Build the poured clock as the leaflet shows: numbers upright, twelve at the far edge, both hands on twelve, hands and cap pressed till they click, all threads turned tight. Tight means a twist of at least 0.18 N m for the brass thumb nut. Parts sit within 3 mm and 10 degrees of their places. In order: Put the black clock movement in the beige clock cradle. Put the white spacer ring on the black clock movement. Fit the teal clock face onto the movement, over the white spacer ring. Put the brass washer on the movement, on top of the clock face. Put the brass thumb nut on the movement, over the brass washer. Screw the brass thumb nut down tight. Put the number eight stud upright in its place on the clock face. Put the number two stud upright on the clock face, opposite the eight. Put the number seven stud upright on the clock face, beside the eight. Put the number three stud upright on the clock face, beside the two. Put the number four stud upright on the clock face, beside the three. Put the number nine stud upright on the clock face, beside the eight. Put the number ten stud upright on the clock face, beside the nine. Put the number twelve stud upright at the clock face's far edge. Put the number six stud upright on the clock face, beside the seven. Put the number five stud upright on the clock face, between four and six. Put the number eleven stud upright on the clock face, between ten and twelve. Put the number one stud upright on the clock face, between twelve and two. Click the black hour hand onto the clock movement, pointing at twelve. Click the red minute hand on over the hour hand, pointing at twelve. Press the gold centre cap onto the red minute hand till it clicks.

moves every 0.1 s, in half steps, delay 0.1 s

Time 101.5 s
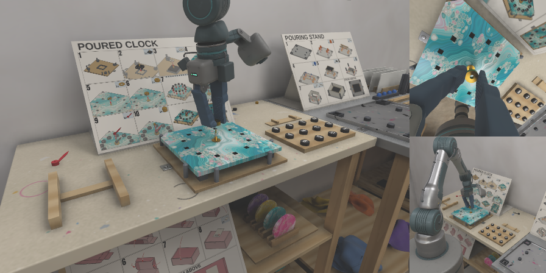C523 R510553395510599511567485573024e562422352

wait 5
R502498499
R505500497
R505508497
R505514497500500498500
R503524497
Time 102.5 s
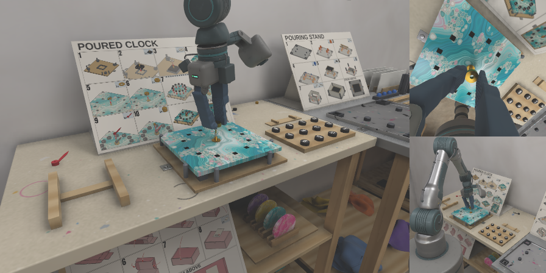C523 R511554395510599511567485573024e561422352

R502528499
R502526499
R502520499
R502512499
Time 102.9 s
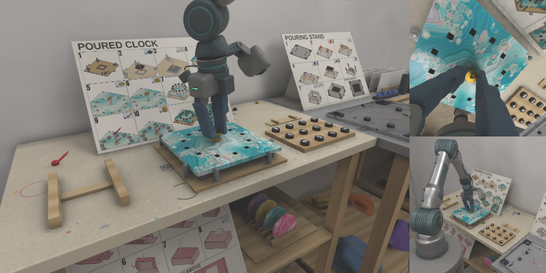C523 R511560395511599511566484573024e559426353

R502506499
hold
hold
R502500499500518500500
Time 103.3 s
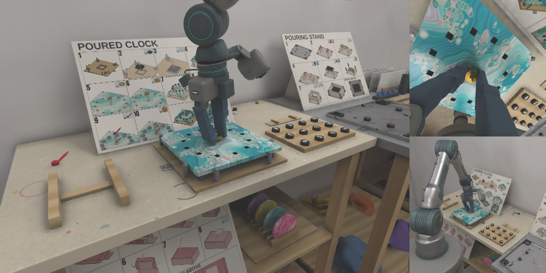C523 R511562394511599512566484573024e558427354

R505500495500540502500
R506500493500570502500
R507500489500594500500
R505500487500606500500
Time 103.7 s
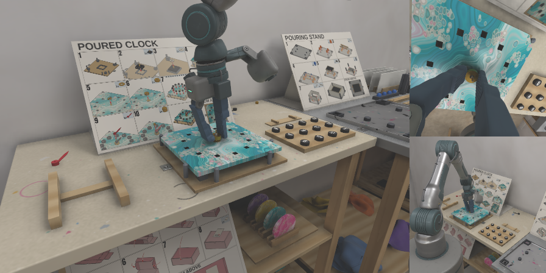C523 R512562393514599507589484543024e557428355

R503500486500612502500
R502500486500614502500
R499500487500612500500
R495500488500612500500
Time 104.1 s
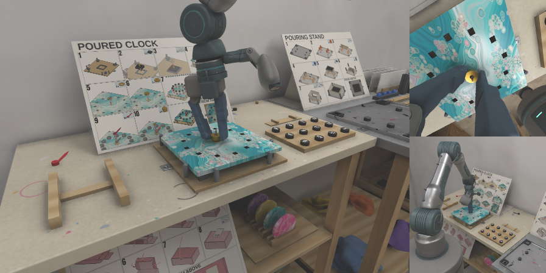C523 R512562391515599495592485465024e557429357

R494500490500614502500
R492500492500614502500
R491500494500612502500
R490500498500612502500
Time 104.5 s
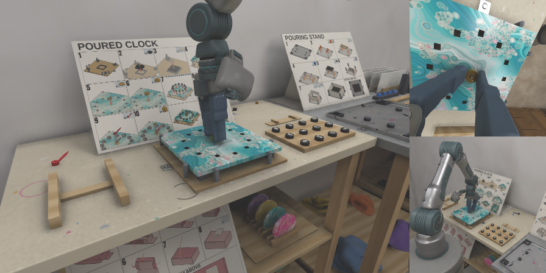C523 R510562389506599486536485408024e559429359

R490500499500614502500
R489500501500614500500
R490500506500612500500
R492500508500612500500
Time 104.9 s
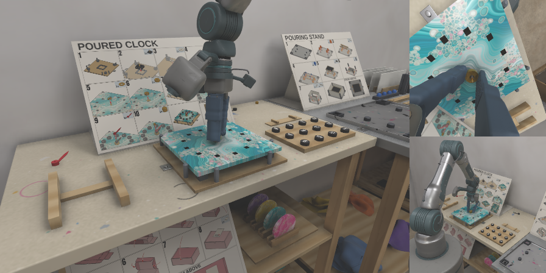C523 R507562389493599486456484411024e562427360

R494500509502614500500
R495498511502614500500
R499498512502612500500
R501498513502608500500
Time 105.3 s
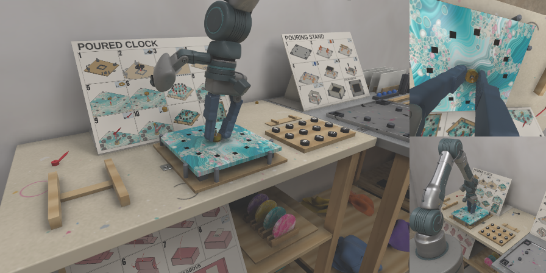C523 R505562391485599495405484473024e563425359

R503498511500604500500
R506498510500600500500
R508498508502598500500
R510498509500598500500
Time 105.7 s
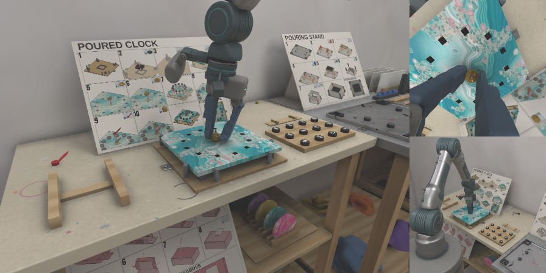C523 R506562394486599507413484546024e563423356

R511498507500598500500
R511498505500598498500
R514498503500602498500
R514498502500600500500
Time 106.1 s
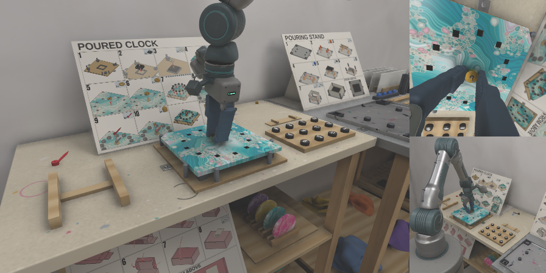C523 R507562395494599514465485592024e561424354

R512498501500576500500
R508498500500548500500
R504498499500524500500
hold
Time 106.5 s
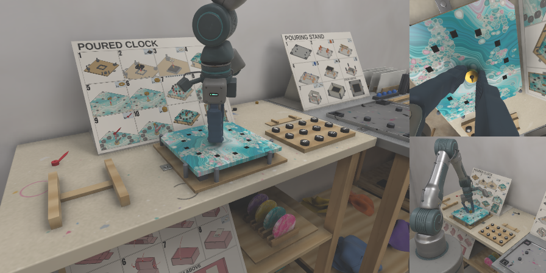C523 R509562395502599515513484598024e560425353

hold
R502498500500500500515
hold
hold
hold
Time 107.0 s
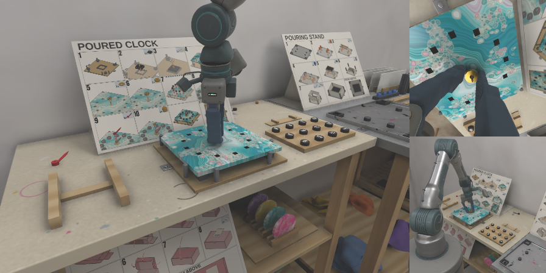C523 R509562395502599515515485598035e559425353

hold
R502498500500496500500
R501498502498490501500
R497498505496470501500
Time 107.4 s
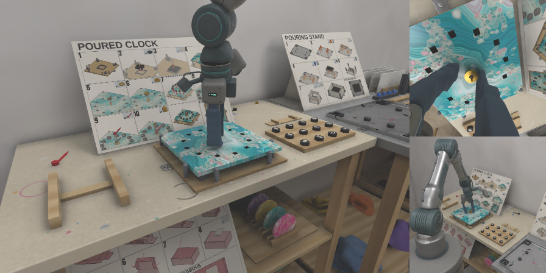C523 R509562396502599515513485598039e559425353

R492498506496444499500
R489498501496418499500
R487498495498400500500
R488498491500390502500
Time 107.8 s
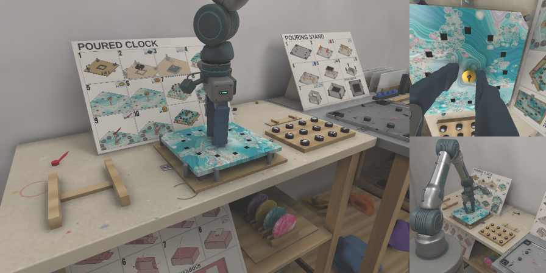C523 R507562396497599512467488594039e560425355

R488498489500388502500
R491496487500390502500
R494496484500390500500
R497498481498388500500
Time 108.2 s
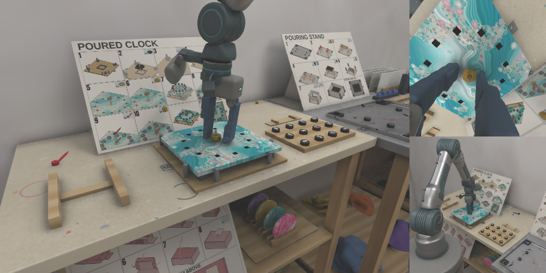C523 R504562394489599505409488540039e561425356

R501498482498386500500
R503498482498384501500
R507498481498384501500
R513498483498384500500
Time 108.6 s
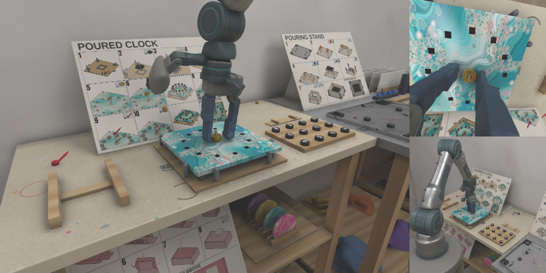C523 R504562390489599495410488458039e562425357

R516496486500384500500
R517496490498382500500
R518498494498384500500
R519498497498384500500
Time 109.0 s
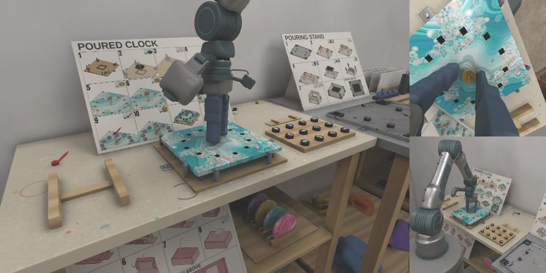C523 R507562388496599489464489408039e561426358

R521498499498384500500
R519498505500384500500
R518498509500384500500
R516498510500384498500
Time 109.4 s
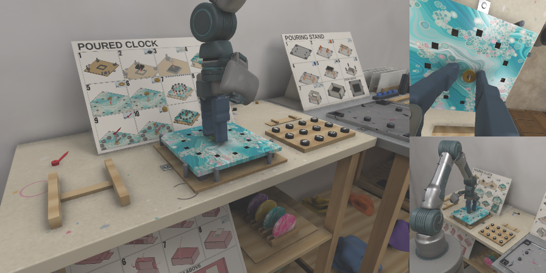C523 R511562388506599490556488418039e560428358

R513498514500384498500
R509498515500384498500
R504496516500386500500
R502496517500386500500
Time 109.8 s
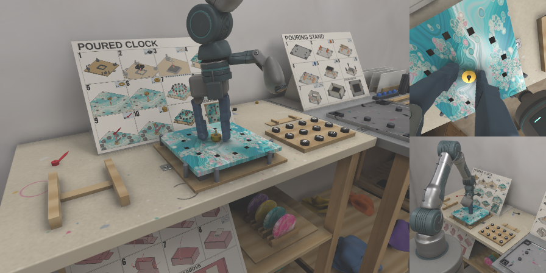C523 R513562391512599498599488489039e559428357

R497498518502384500500
R494498515502394500496
R492498508502412500500
R493500502502440500500
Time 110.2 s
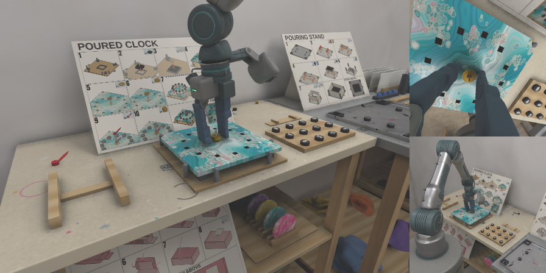C523 R512562395509599507576488564039e559427356

R495500497500470500500
R497498497500492500465
R499498498
hold
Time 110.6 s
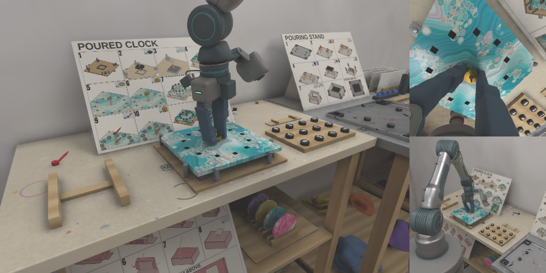C523 R511562395508599509561488578026e559427355

hold
R502498499500508500500
R505498497500524500500
R506498493500550500500
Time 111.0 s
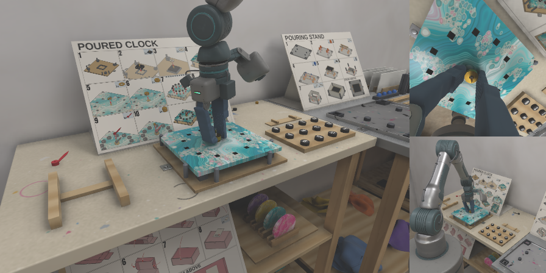C523 R511562395508599509563488576025e558427355

R508498492500582500500
R507498487500602500500
R505498487500610500500
R503498486500612500500
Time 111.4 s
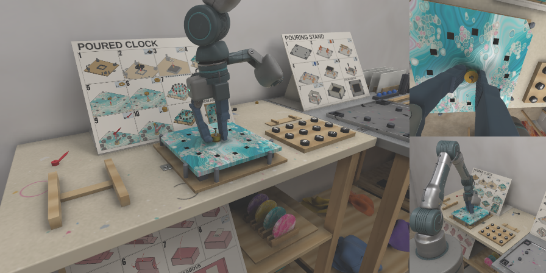C523 R512562393512599503597488523025e558428356

R502498486500614500500
R497498487500614500500
R495498488500612500500
R494498492500612502500
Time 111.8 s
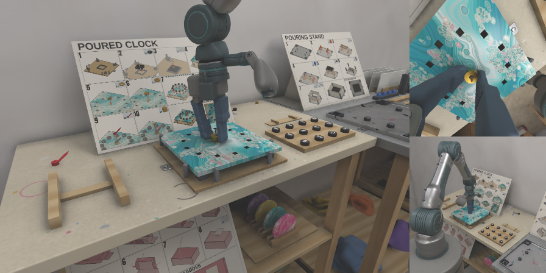C523 R511563390511599494581488443025e558429358

R491498494500614502500
R491498496500614502500
R490500498500612500500
R489500501500612500500
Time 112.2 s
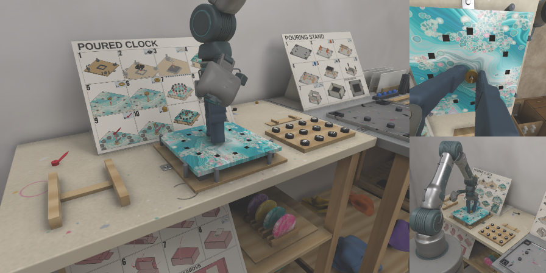C523 R509563389502599488512488401025e560428359

R491498504502614500500
R492498506501614502500
R494500509501612502500
R496500509502612500500
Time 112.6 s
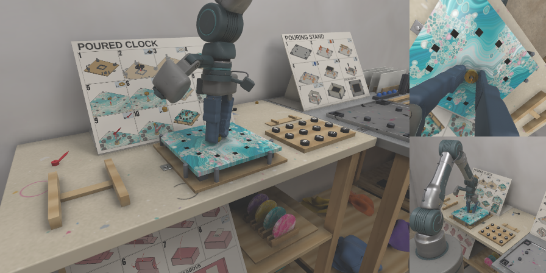C523 R506563389492599491434488426025e561427359

R497500512502614500500
R501500513502612500500
R503500513502610500500
R505500512502608500500
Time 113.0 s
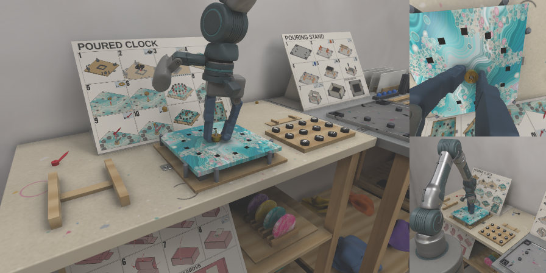C523 R505563392488599500401488499025e562425358

R508500510502608500500
R510500509500608500500
R513500507500606500500
R513500505500606498500
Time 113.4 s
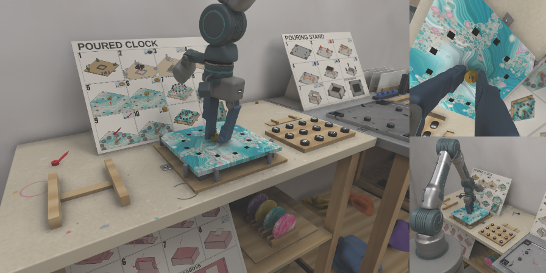C523 R506563394491599508430488571025e561425356

R515500504502608499500
R514500502502604499500
R513500499500580500500
R509500498500552500500
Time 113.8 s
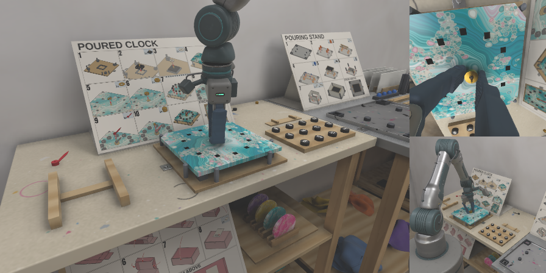C523 R508563395499599512491488599025e560425355

R504500499500524500500
R502500499500506498500
hold
hold
